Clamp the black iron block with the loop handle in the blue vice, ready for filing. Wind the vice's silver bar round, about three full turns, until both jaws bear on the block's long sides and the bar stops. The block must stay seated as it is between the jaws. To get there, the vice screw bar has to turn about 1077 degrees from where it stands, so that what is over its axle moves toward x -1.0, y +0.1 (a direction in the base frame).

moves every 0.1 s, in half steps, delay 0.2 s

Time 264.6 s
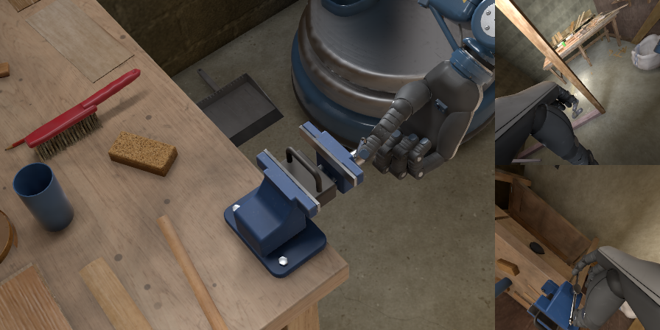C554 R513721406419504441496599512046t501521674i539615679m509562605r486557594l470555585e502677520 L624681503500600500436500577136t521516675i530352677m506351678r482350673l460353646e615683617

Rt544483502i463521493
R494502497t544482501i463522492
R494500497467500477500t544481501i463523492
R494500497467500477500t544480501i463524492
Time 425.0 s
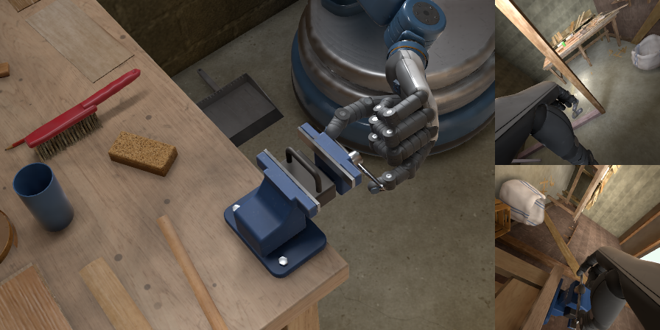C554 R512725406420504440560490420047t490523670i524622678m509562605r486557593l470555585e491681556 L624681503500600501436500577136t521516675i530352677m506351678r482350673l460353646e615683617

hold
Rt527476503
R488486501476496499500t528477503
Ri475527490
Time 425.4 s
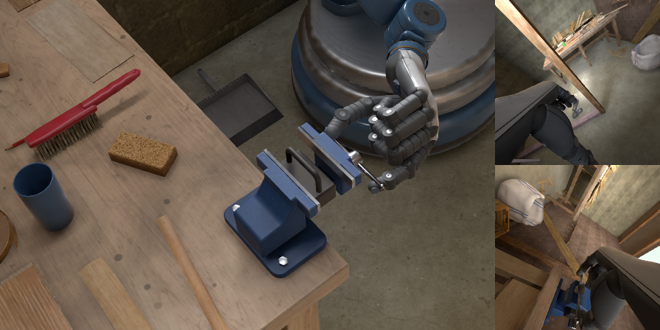C554 R512725406420505440559489420047t490523670i524622679m509562605r486557593l470555585e491681556 L624681503500600501436500577136t521516675i530352677m506351678r482350673l460353646e615683617

R488488501475496497500
R488488499475496497500
R488488499475496497500t528477502
hold
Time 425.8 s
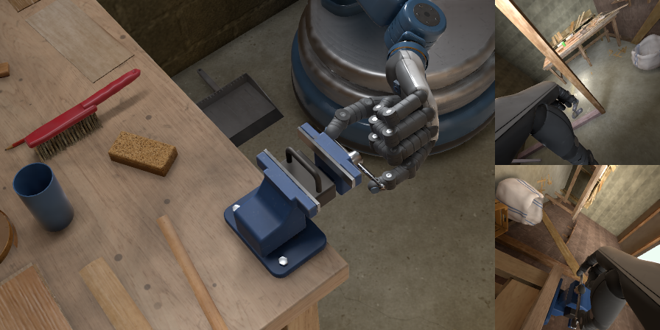C554 R512725406420505440559487420047t490523670i524622678m509562605r486557593l470555585e491681556 L624681503500600501436500577136t521516675i530352677m506351678r482350673l460353646e615683617

R488488501475496497500
hold
R488488499475498497500t528477503
hold
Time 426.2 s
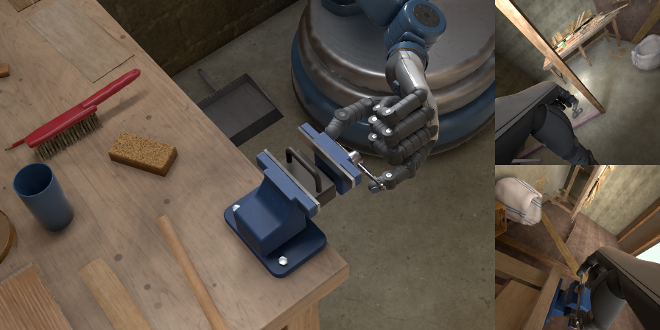C554 R512725406420504440559486421048t490523670i524622678m509562605r486557593l470555585e491681556 L624681503500600501436500577136t521516675i530352677m506351678r482350673l460353646e615683617

R488488501474496497500i475527490
hold
R488488499475496495500i475527490
hold
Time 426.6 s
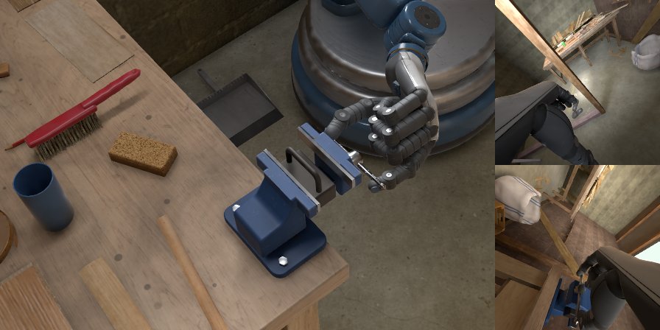C554 R512725406420503440559485421048t490523670i524622678m509562605r486557593l470555585e491681555 L624681503500600501436500577136t521516675i530352677m506351678r482350673l460353646e615683617

R488488501475496497500
hold
R488488499474496497500
Ri475527490
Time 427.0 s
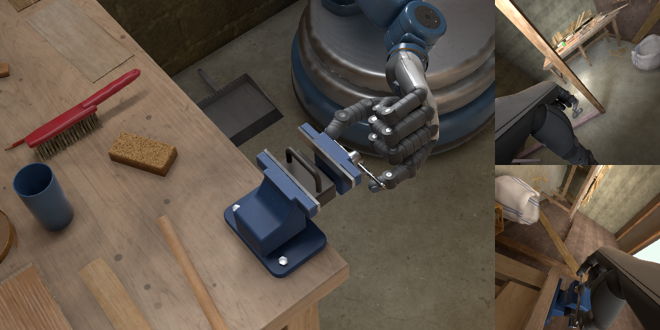C554 R513725406420504440559484421048t490523670i524621678m509562605r486557593l470555585e491681555 L624681503500600500436500577136t521516675i530352677m506351678r482350673l460353646e615683617

hold
R488488501475498495500
hold
R488488501473496495500t528477502
Rt527477502
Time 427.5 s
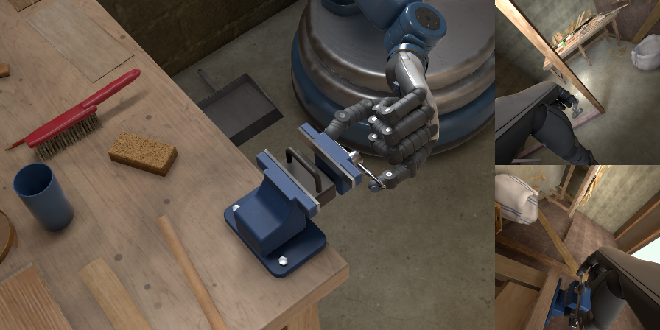C554 R513725406420504440559482421048t490522670i524621678m509562605r486557593l470555585e491681555 L624681503500600501436500577136t521516675i530352677m506351678r482350673l460353646e615683617

Rt528477502i475527490
R488490501473498495500t527478503
Rt528477503
Rt527477503
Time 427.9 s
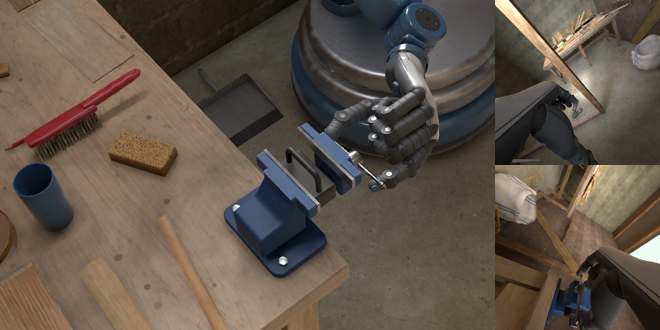C554 R513725406421504439559481421048t490522670i524621678m509562605r486557593l470555585e491681554 L624681503500600500436500577136t521516675i530352677m506351678r482350673l460353646e615683617

Rt528477503
R488488501473498495500t527478502
Rt528477502
R488488501473498493500t527477502
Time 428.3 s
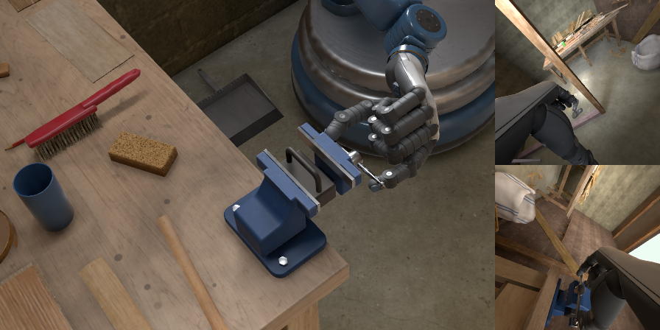C554 R513725406420504440559480422048t490522670i524621678m509562605r486557593l470555585e491681554 L624681503500600501436500577136t521516675i530352677m506351678r482350673l460353646e615683617

Rt528478503
R488490501473498493500t527477503
Rt528478503i475527491
Rt527477502
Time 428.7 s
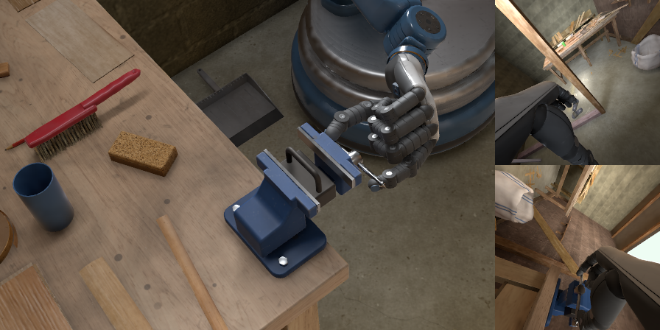C554 R513725406420503439559478422048t491522670i524621678m509562605r486557593l470555585e491681554 L624681503500600501436500577136t521516675i530352677m506351678r482350673l460353646e615683617

R486490501473498493500t528477502
Rt527477502
Rt528477502
R488490501473498495500t527477502
